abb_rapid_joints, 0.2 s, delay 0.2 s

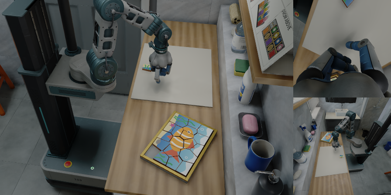R joints 38 -72 3 131 0 45 40, 428 54 70, 1 1 -100, 99 -12 1, 0, tips 0 22 127, 28 0 158, 0 -18 94, -29 0 158. Torso joints 513. Base. Camera 537 -1071 1047, -11 70 -71, 99 17 2
MoveAbsJ [38.4,-72.0,3.2,130.7,0.2,45.4,40.4], vmax, fine, tool0;
g_MoveTo 0.0;
Set_thumb [0.0,22.5,127.0];
Set_index [28.1,0.0,157.8];
Set_middle [0.0,-18.1,94.2];
Set_ring [-28.9,0.0,158.0];
Set_torso [513.0];
Set_base [0.0,0.0,0.0];

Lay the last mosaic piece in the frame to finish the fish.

MoveAbsJ [26.2,-81.1,0.6,134.1,-0.2,45.1,59.3], vmax, fine, tool0;
Set_thumb [0.0,28.3,120.6];
Set_index [28.3,0.0,158.4];
Set_middle [0.0,-22.9,93.5];
Set_ring [-28.5,0.0,157.9];
